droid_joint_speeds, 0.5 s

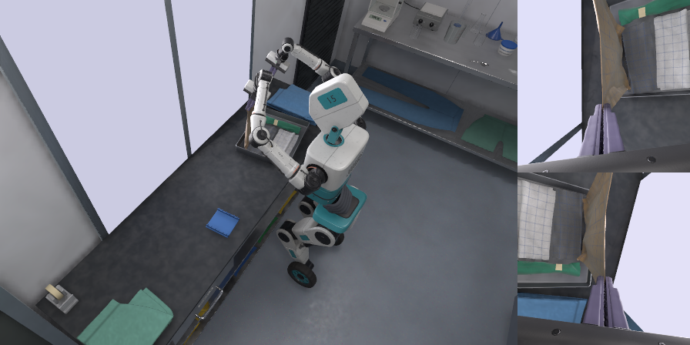R joints 116 30 -82 58 97 -99 -70, 611 -221 352, 32 15 -94, 93 16 34, 2. L joints 115 6 -76 62 88 -104 -21, 561 22 344, 35 -1 -94, -91 -22 -34, 2. Torso joints 253. Base. Camera -290 1231 1639, 33 -53 -78, -81 -58 6

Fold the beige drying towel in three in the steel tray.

[-0.06, 0.26, 0.03, 0.47, 0.03, 0.03, 0.21, 0.99, 0.00, 0.11, -0.08, 0.38, 0.11, 0.06, 0.27, 1.00, -0.003, 0.000, 0.000, 0.000]
